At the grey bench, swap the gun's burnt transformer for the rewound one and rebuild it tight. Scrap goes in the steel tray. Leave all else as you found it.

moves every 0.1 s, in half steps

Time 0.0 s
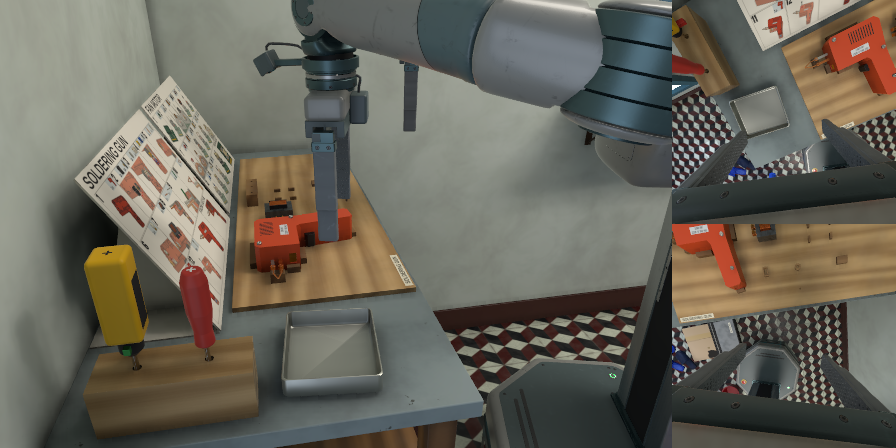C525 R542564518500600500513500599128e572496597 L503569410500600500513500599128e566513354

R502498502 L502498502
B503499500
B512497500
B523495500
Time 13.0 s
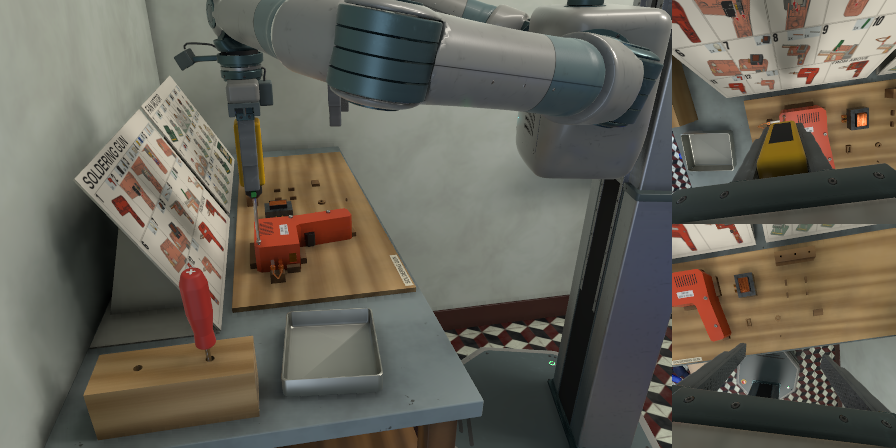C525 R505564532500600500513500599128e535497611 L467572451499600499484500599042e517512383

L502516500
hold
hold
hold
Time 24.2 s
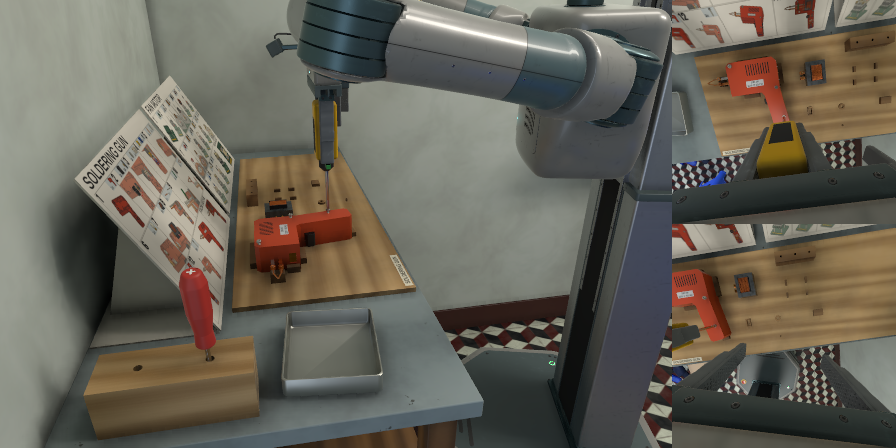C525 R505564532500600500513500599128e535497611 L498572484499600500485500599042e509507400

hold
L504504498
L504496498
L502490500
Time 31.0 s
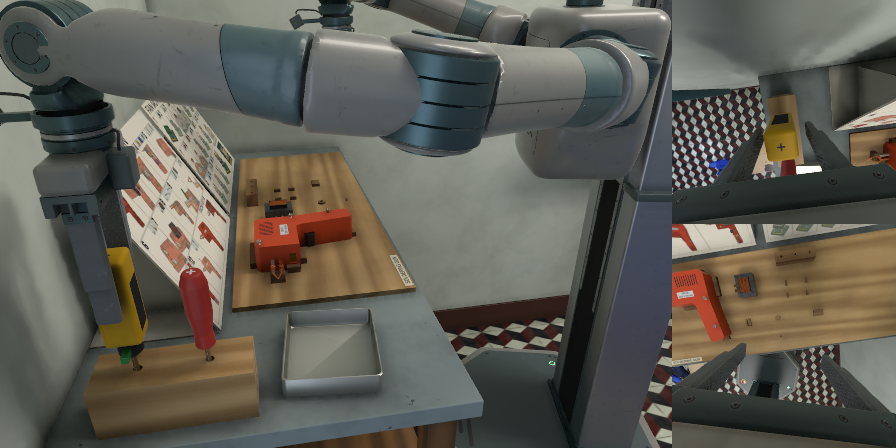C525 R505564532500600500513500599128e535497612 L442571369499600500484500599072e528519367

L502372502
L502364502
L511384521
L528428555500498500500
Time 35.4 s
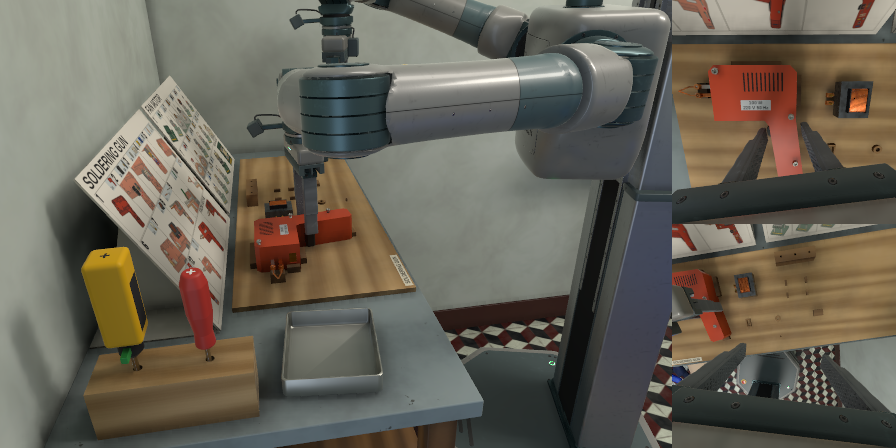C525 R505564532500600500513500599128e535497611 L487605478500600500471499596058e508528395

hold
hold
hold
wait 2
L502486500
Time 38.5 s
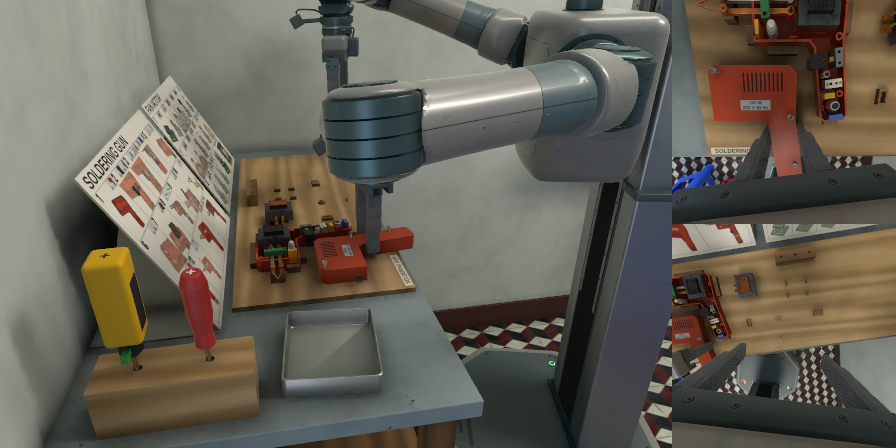C525 R505564532500600500513500599128e535497611 L517611466500600500471500596042e515531382

hold
L502500500
hold
hold
R486510465484508507460 L502500500500500500516
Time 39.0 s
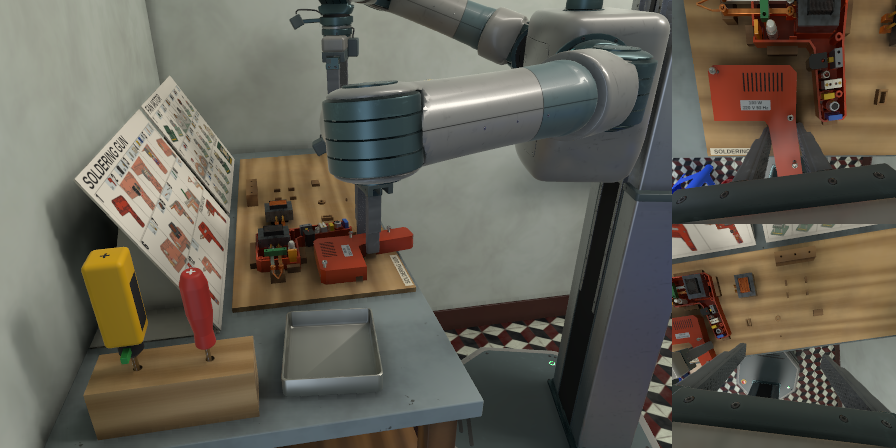C525 R505564532500600500514500599123e535497611 L517611466500600500471500596042e515532382

R465524426465518512460 L502498500
R447536390449526520460 L502484500
R436540371441530523460e480574507 L496466500
R430540361435532525460e478584503 L474442493500504500500
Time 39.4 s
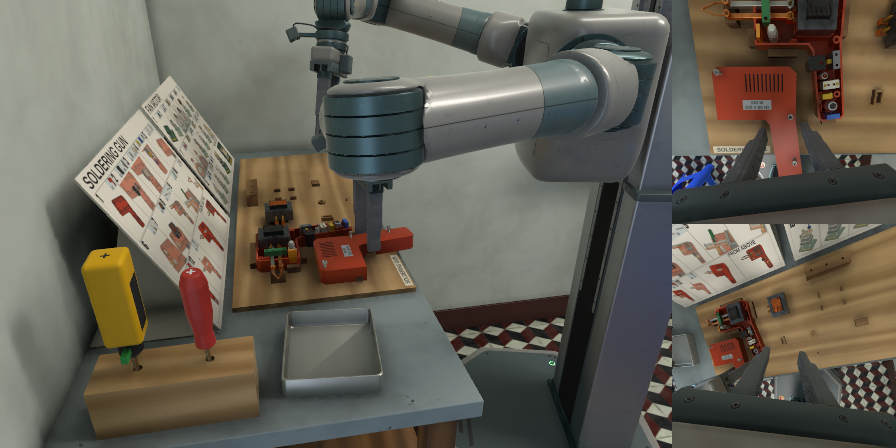C525 R495571512486595472527531591034e532506612 L516607466500600500471500596058e515530382

R428538359433534527460 L447430486500508500500
R428540361431534527473 L409440474500512500500
R428542365433532527500 L377464464500514500463
R432552373445524522500 L358486460500512500500e506498490
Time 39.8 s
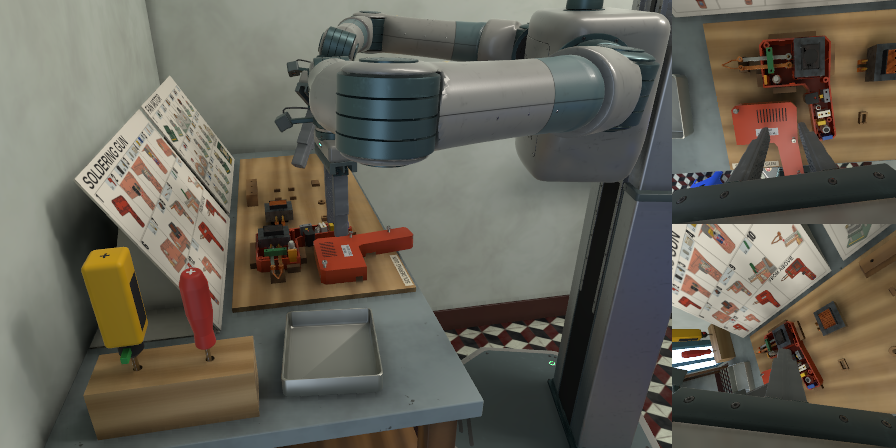C525 R482579488465574443536567565000e527524610 L499598461501600500478500597034e518525379

R437564383461516514500 L354496459500512500500e498502502
R446570403480510509500 L366498460498512502500e491502512
R455566424 L387500465498510502500e487502519
R474544455496502504500 L429498479e489504516
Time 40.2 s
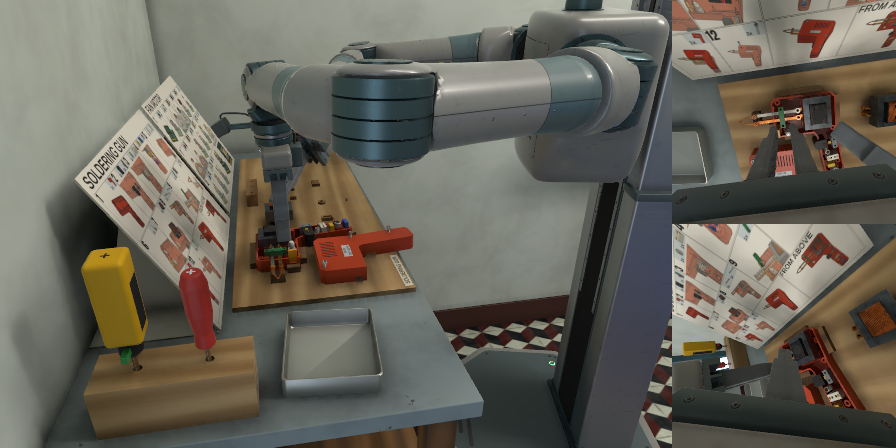C525 R472591471459565436536576555000e522542598 L476599454502600500484500599021e517525380

R489520479 L466498492
hold
hold
hold
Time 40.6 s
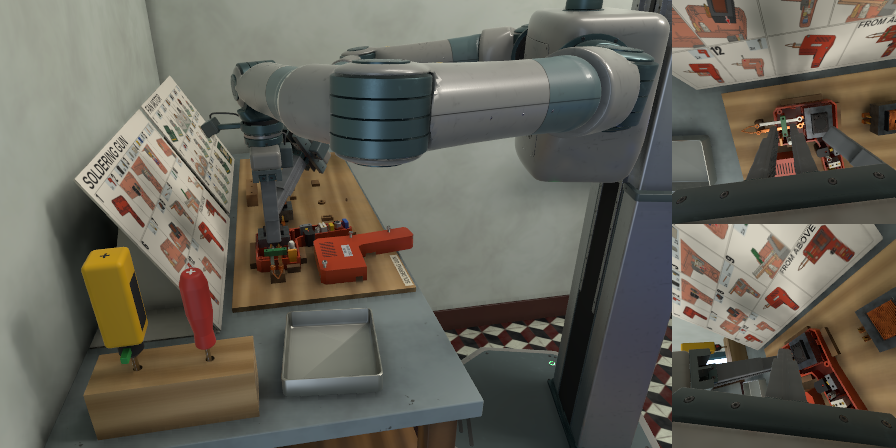C525 R472592470458564436535577554000e521545595 L474598454501600500485500599021e517526380

hold
L502498500
R502496502
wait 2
R498518496 L502516502500500502500
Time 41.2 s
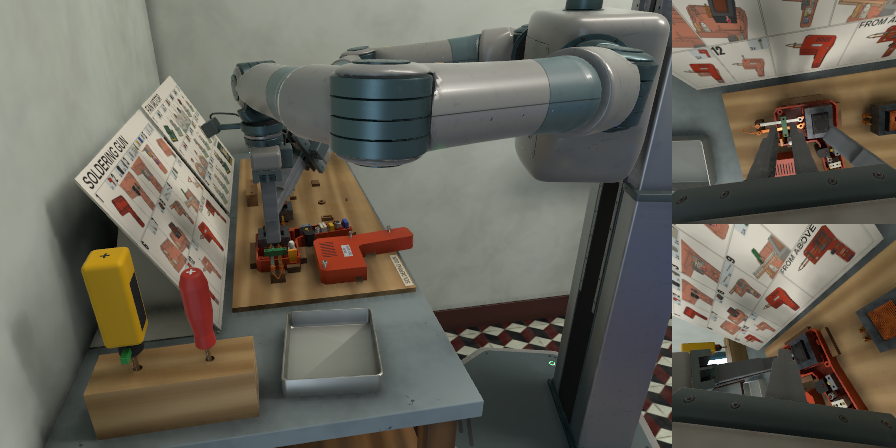C525 R471592470458564436535577554000e521545595 L474598453500600500485500599021e517526380

R494536490 L502532504
R496542490 L504540502
R500534494 L502534502
R502526500 L502522502
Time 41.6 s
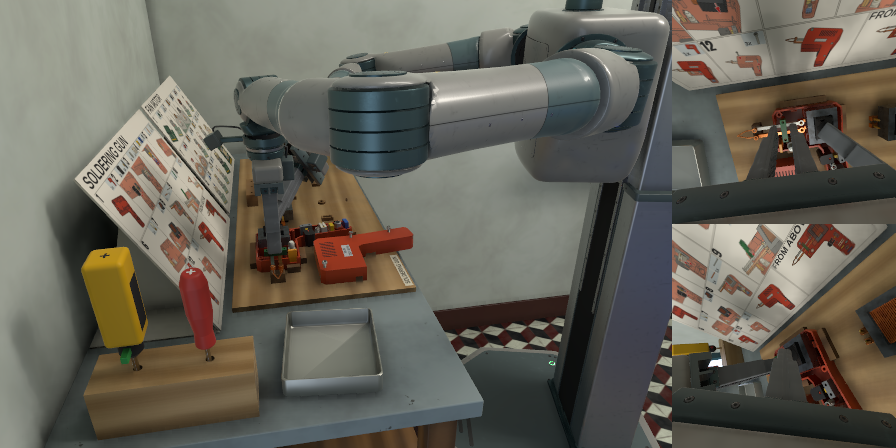C525 R470599468458564436535577554000e521550593 L474605453500600500485500599021e516529380

R504524502 L504512502
R502524504
R502532504 L502502502502502500479
R502534504
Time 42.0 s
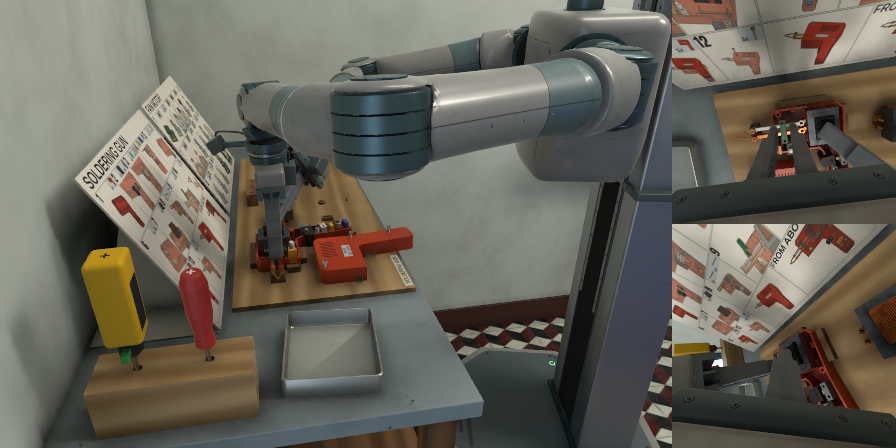C525 R470599468457562435534578552000e522552594 L474606454500600500485500599010e516530380

R502536502
L498500500500500500500
hold
hold
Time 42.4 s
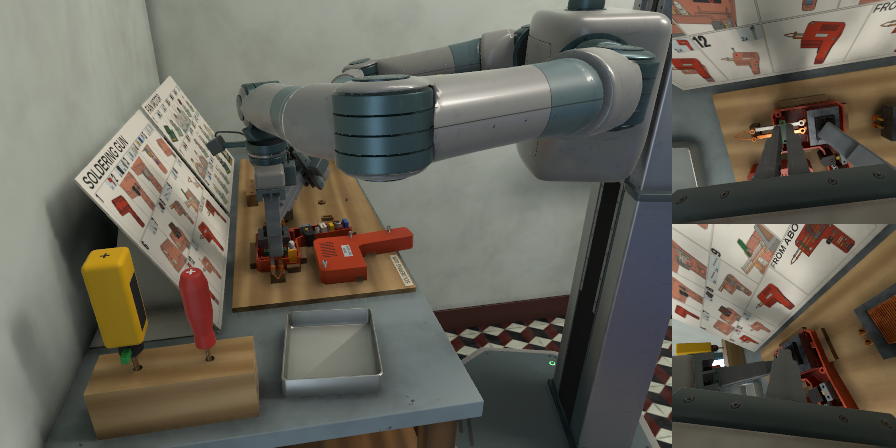C525 R470599468457561434533579551000e522553594 L474606454500600500485500599009e517530380

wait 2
L498492502
L500484502
L500474500
L500472500
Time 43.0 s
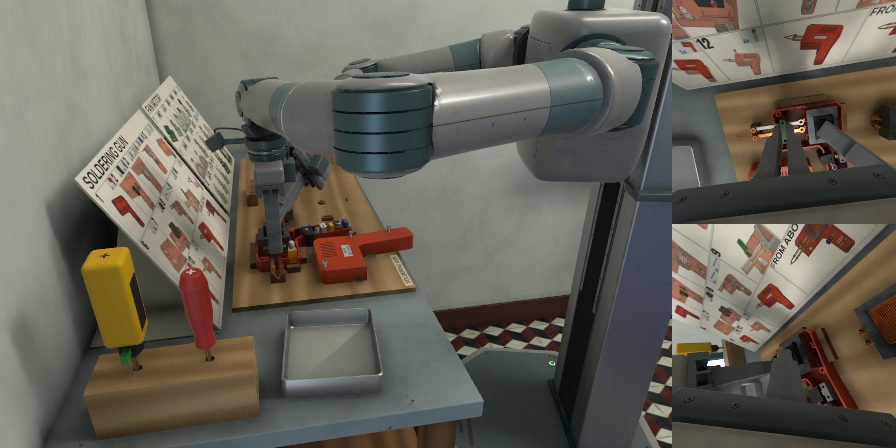C525 R470599468457561434533579551000e522554594 L474604454500600500485500599009e516529380

L500478500
hold
hold
hold
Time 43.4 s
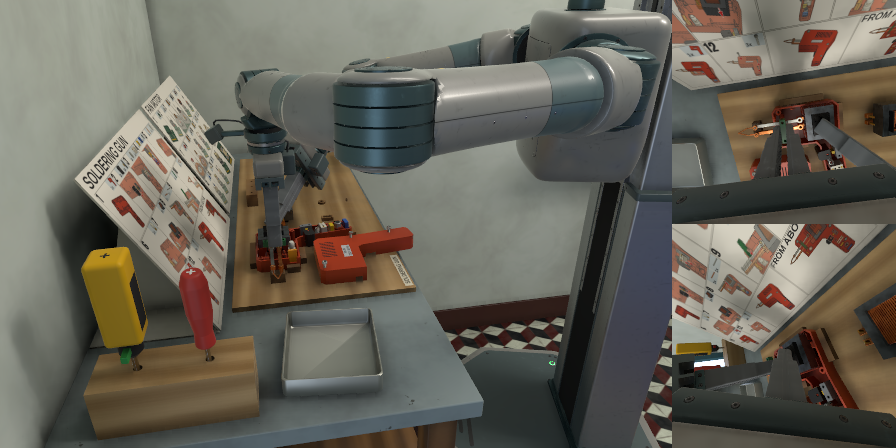C525 R470599468457561434533579551000e522554594 L474601454500600500485500599009e517528380

hold
hold
L498500500
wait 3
R502524502 L515486475
R502510502 L534472447
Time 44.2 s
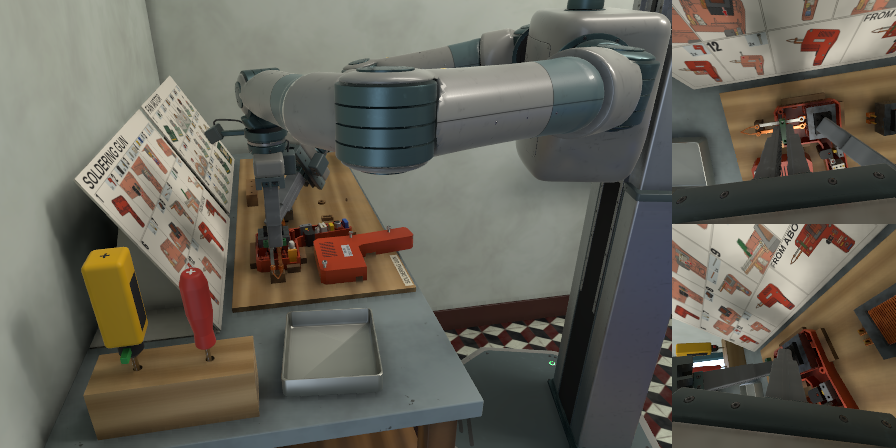C525 R470599468457562434534579552000e522553594 L475600452499600500485500599009e517528379

R502492502e492470494 L558476415
R506470506e492456498 L573498401
R517442525 L568534413
R534420550502500500540 L551560440e548526448
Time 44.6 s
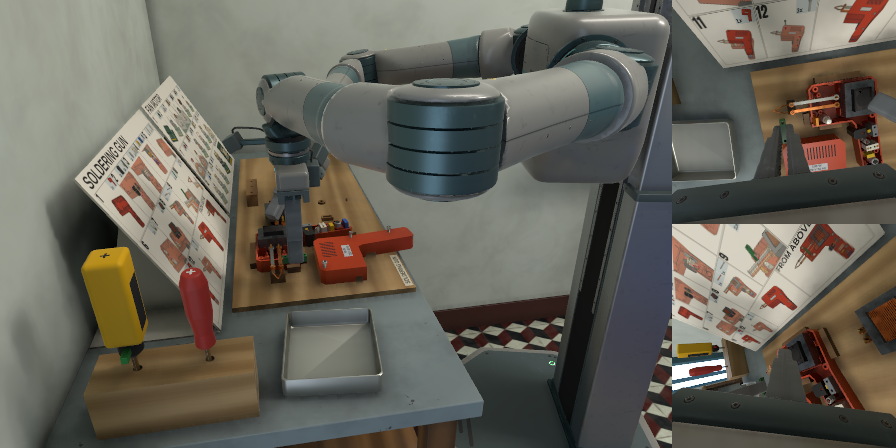C525 R472593470458564436535577554000e521547595 L486602436499600501485499599009e530528364

R548410580504498498540 L529566469e523524477
R551412606508496496540 L512554491
R552426626520490491540 L504536498
R552442640533482485540 L502522500
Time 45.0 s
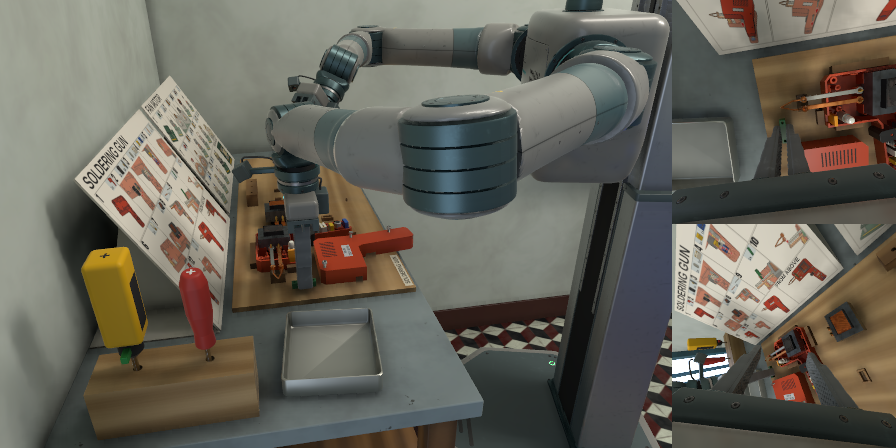C525 R480579489462570440535571560089e527533610 L488611433500600500485500599009e533532361

R551456650543478484540 L502510500
R549464656545476482539 L502506500
R547470660545476480500 L500502502500500502500
R545472664545476480500e550440548
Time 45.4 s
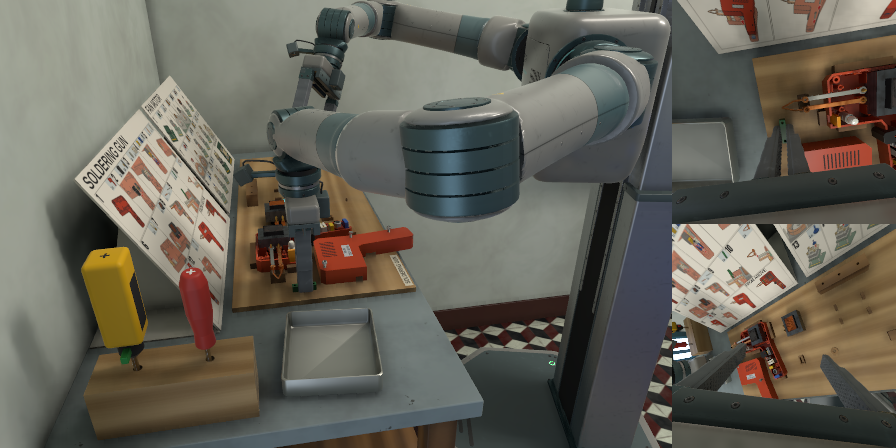C525 R488573517477587457532549581128e537517623 L488612433499600500485500599009e533533361

R545470664547476480500e546444540
R545468664547476480500e544450536
R545468664547476480500e541452528
R543468664547476482500
